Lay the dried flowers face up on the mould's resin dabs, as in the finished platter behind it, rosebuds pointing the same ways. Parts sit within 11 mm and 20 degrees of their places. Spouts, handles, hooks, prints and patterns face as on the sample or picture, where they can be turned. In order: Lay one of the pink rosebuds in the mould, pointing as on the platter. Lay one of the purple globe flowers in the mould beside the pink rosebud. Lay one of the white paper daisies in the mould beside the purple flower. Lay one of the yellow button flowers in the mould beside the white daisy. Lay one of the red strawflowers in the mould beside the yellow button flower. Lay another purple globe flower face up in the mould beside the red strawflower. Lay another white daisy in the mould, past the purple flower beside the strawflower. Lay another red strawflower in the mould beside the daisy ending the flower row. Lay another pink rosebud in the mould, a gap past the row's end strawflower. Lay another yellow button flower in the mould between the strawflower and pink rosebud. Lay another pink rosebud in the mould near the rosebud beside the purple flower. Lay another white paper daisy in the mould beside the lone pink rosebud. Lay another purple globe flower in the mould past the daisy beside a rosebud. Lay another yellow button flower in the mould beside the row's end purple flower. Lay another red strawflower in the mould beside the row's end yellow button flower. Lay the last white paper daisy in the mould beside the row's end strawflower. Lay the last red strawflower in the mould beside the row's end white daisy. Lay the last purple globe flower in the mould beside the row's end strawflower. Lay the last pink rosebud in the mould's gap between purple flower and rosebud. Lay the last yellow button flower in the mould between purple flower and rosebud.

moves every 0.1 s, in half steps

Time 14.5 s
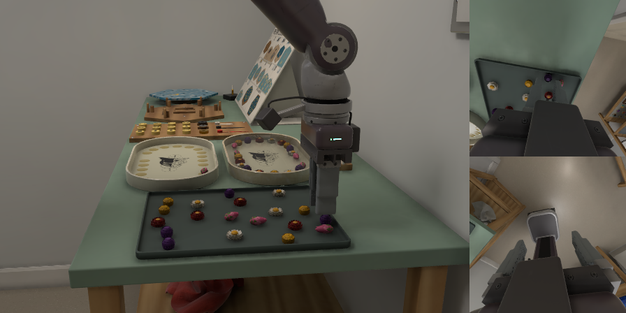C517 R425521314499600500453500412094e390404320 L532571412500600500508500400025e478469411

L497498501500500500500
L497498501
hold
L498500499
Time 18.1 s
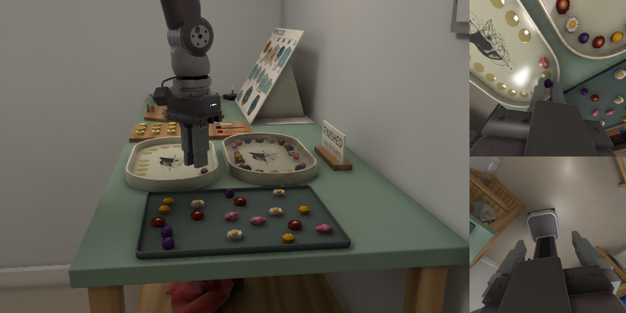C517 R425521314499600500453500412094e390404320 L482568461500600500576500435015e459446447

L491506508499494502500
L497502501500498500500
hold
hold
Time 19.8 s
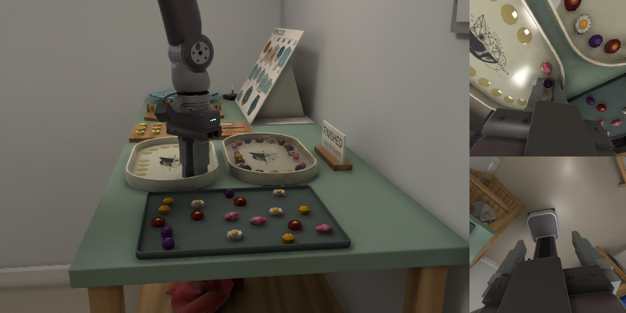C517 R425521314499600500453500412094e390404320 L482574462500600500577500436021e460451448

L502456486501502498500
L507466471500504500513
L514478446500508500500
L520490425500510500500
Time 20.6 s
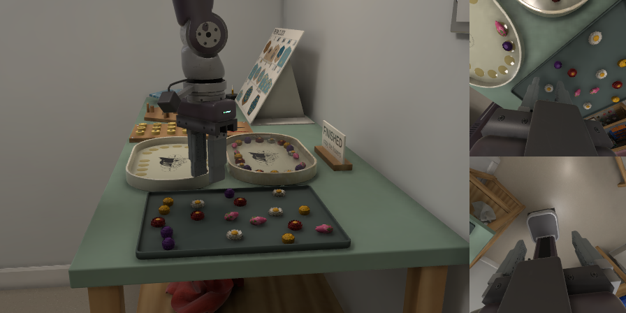C517 R425521314499600500453500412094e391404320 L490566435500600501569501428034e466444428

L530498388498512499500
L528498389498512499500
L527500397498512499500
L525506409498512499500
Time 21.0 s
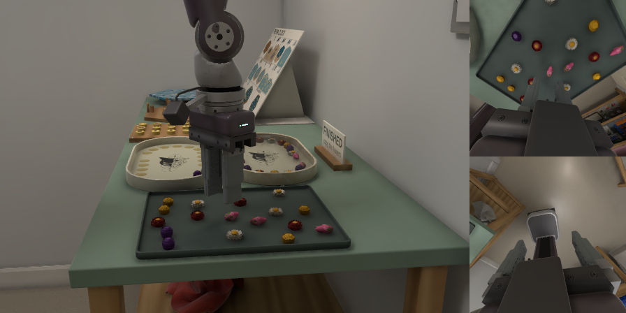C517 R425521314499600500453500412094e390404320 L496566413500600501562501422034e469445412

L519516428498510499500
L512522451498510499500
L504518474
L501510490
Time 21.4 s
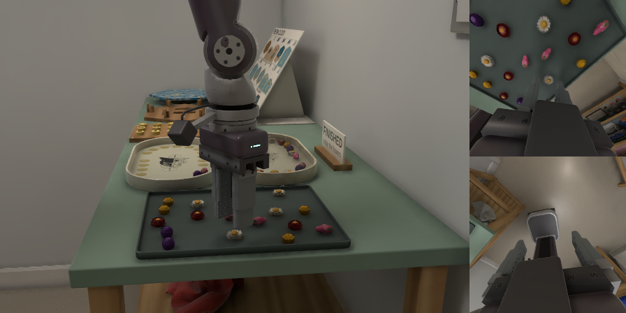C517 R425521314499600500453500412094e390404320 L499570402499600501557501418034e471449404

hold
L498498499
hold
hold
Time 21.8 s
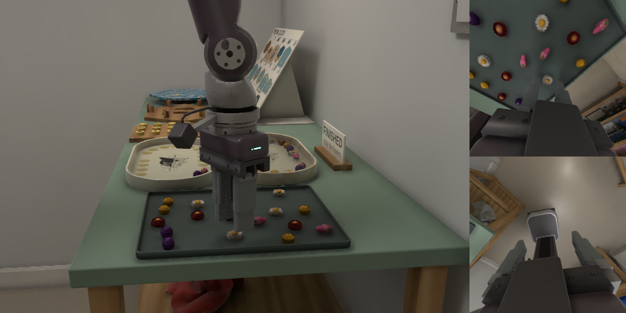C517 R425521314499600500453500412094e390404320 L500571402500600500557500418034e471450404

L498512499
L497524501
L497524501
L499516502
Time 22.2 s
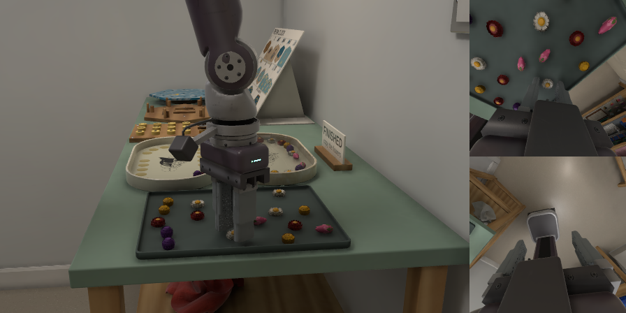C517 R425521314499600500453500412094e390404320 L500575402500600500557500418034e472453404

hold
hold
L496498499500500500485
hold
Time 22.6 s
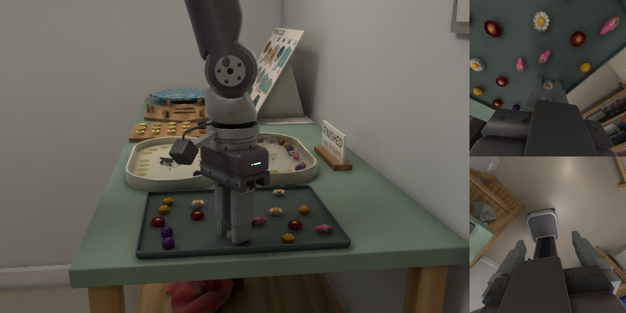C517 R425521314499600500453500412094e390404320 L499576402500600500557500418023e472454404

L498498499
hold
hold
hold
L498480499
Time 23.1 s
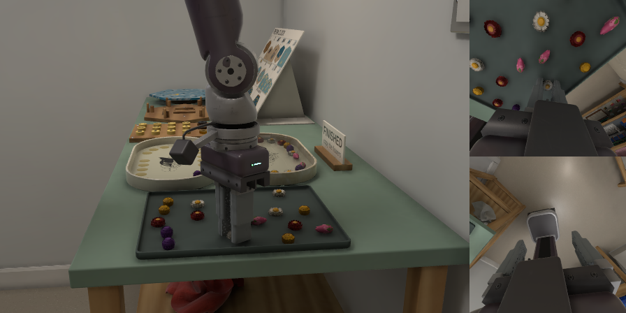C517 R425521314499600500453500412094e390404320 L500576402500600500557500418020e472454404

L497464501
L492458512501502498500
L485462527
L478472549500504500500
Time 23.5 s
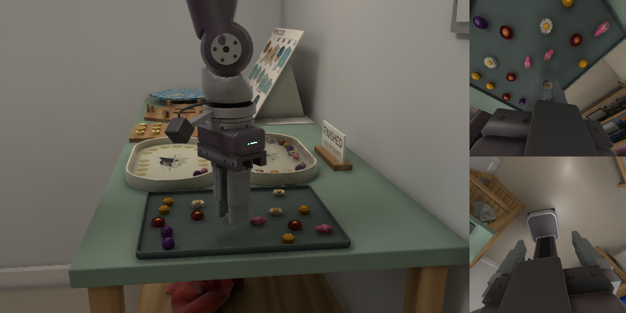C517 R425521314499600500453500412094e390404320 L498569404501600500556500417020e470447406

L471482570499506502500
L464492589500506500500
Re498500499 L459498600502506501500e493488572
L455498605502506501500
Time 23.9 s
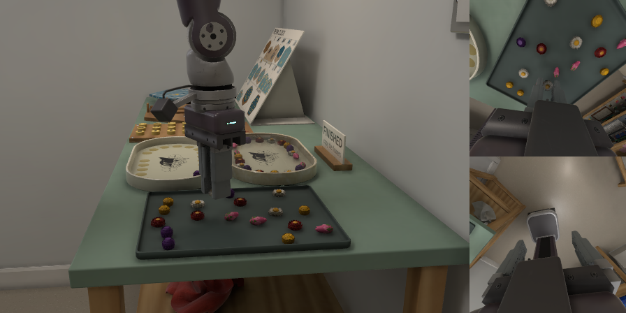C517 R425521314499600500453500412094e390404320 L492566422500600500553499415020e468443419

L455498605502506501500
L457498606502506501500
L456500603
L458500596502504501500
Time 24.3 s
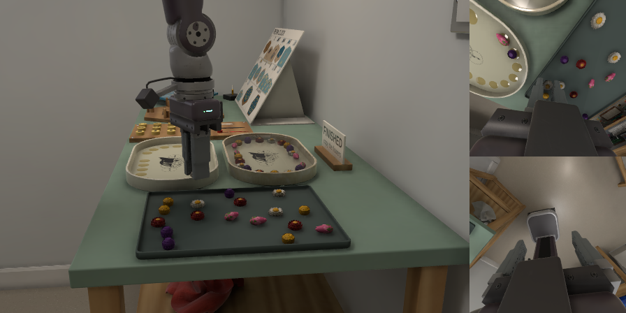C517 R425521314499600500453500412094e390404320 L483566443500600499550499413020e463442436

L463502587502506501500
L473508565502506501500
L479512544502504501500
L488510523
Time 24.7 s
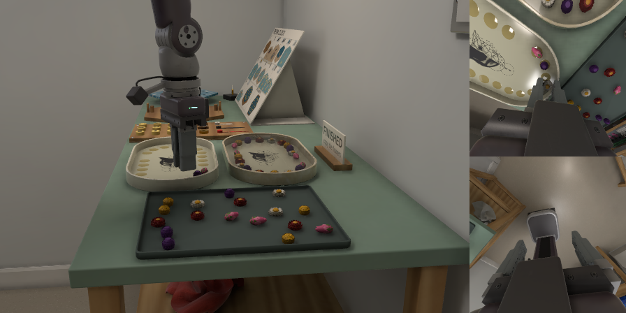C517 R425521314499600500453500412094e390404320 L478568458500600499546499411020e459444446

L494506511
hold
hold
hold
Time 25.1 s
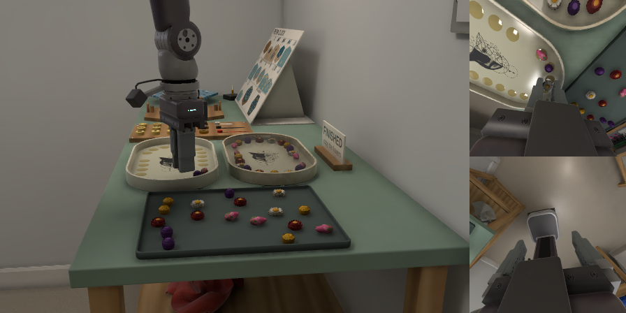C517 R425521314499600500453500412094e390404320 L477569459500600500546500411020e459445447

L499512497
L499524497
L498526499
L498518499
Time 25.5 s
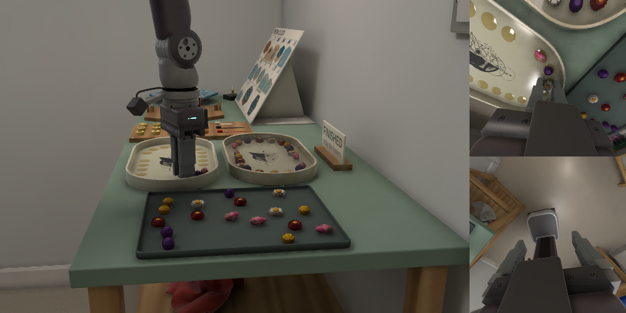C517 R425521314499600500453500412094e390404320 L477573459500600500546500411020e460449448

L498510499
L498504499501502498506
hold
L496500499500500500500
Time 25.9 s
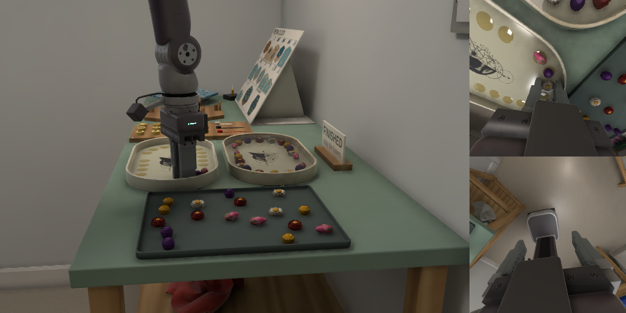C517 R425521314499600500453500412094e390404320 L477575459500600500545500411026e460451448

hold
hold
L498496499
hold
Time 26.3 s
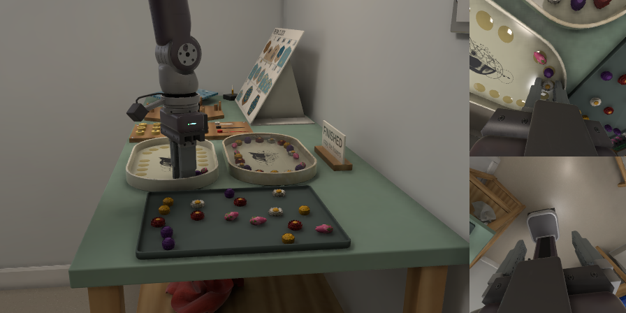C517 R425521314499600500453500412094e390404320 L477575459500600500546500411026e460451448

hold
hold
L498478499
L497458497
L496456486500506500500
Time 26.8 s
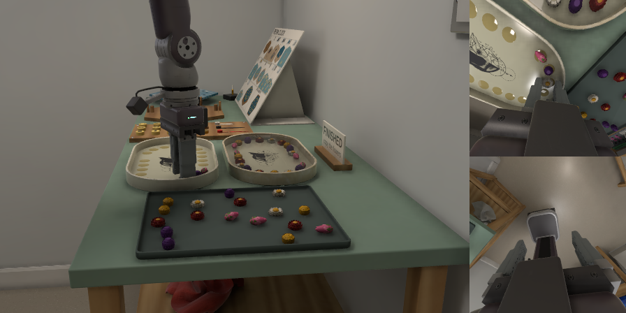C517 R425521314499600500453500412094e390404320 L477571459500600500546500411026e459447447

L493466470500512500497
L491480449500518500500
L489490429500522500500
L487496412500524500500
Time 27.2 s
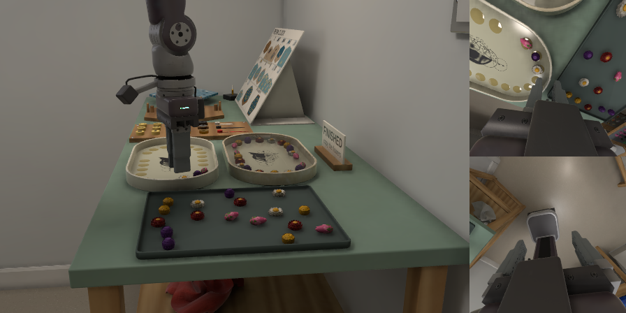C517 R425521314499600500453500412094e390404320 L476567449500600500535500406023e460441441

L485498403500524500500
L485502403500524500500
Re502500501 L486506413500524500500e504504436
L488514433500522500500e504512449
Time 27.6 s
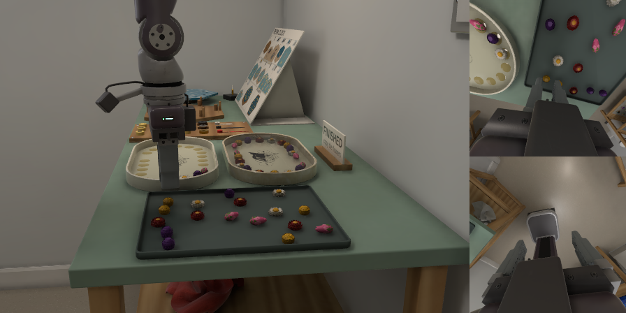C517 R425521314499600500453500412094e390404320 L473567430500600500518500402023e462441427

Re500502500 L490522455500520500500e509522467
L491520476
L495510490500504500500
L497502497500502500500
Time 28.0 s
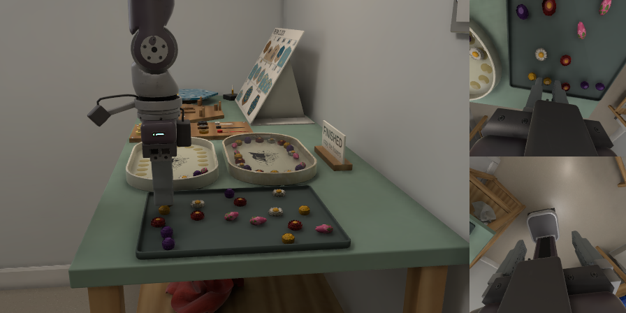C517 R425521314499600500453500412094e390404320 L472571424500600500509500400023e463444422

hold
hold
hold
L496502499500500500503
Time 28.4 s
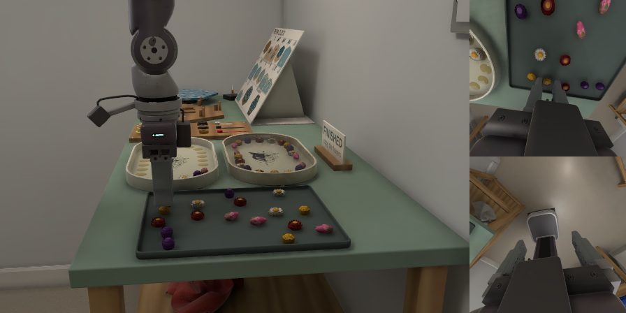C517 R425521314499600500453500412094e390404320 L472571424500600500508500400024e463444422

L496508499
L496514499
L498518499
L498516499
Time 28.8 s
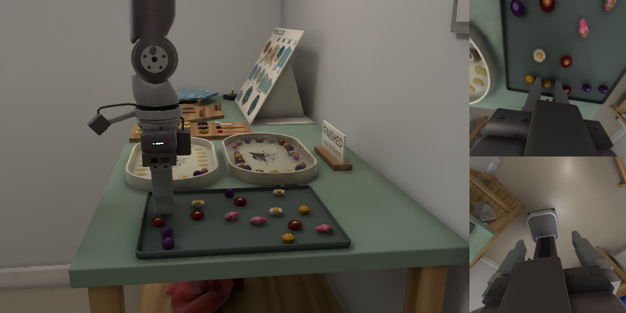C517 R425521314499600500453500412094e390404320 L472575424500600500508500400026e464447422

L497512501
hold
L498500499
hold
L498498499500500500487
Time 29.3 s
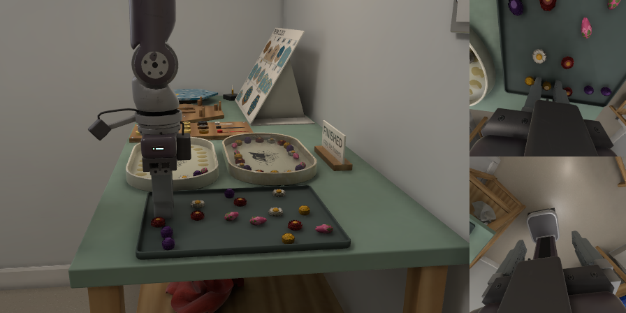C517 R425521314499600500453500412094e390404320 L472576424500600500508500400026e464449422

L498498499
hold
hold
hold
hold
